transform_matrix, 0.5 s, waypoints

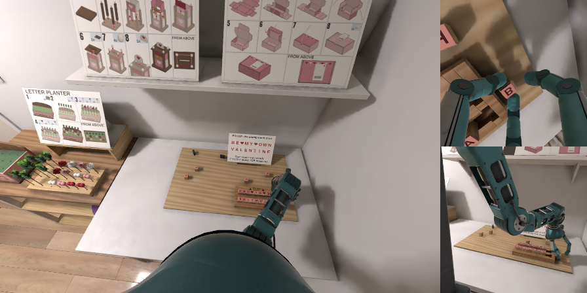R 463 -287 45, -11 -41 -91, -83 -47 31, 29, tips 0 -20 153, 22 13 152, -20 11 154. Base. Camera 107 7 844, 64 6 -76, 9 -100 0
matrix: 0.547 -0.830 -0.106 0.463 -0.785 -0.466 -0.407 -0.287 0.289 0.306 -0.907 0.045; gripper: 0.029; thumb: 0.000 -0.020 0.153; index: 0.022 0.013 0.152; middle: -0.020 0.011 0.154
base: 0.000 0.000 0.000

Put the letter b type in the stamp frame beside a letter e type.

matrix: 0.547 -0.830 -0.106 0.464 -0.785 -0.466 -0.407 -0.287 0.289 0.306 -0.907 0.045; gripper: 0.011; thumb: 0.000 -0.015 0.152; middle: -0.012 0.006 0.150
